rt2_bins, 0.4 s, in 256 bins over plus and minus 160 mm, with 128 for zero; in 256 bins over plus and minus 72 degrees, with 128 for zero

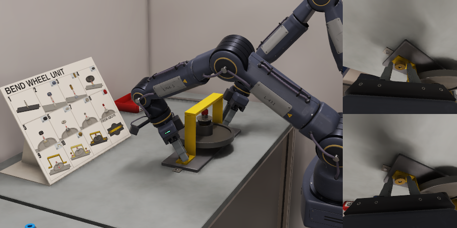R 514 -152 897, 39 26 -88, -54 84 1, 39. L 518 158 898, -40 -26 -88, 55 -84 0, 39. Base. Camera -115 1463 1527, 43 -84 -33, -89 -46 -1

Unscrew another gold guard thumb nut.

0 127 129 128 128 127 110 210 129 128 128 128 128 110 210 128 128 128
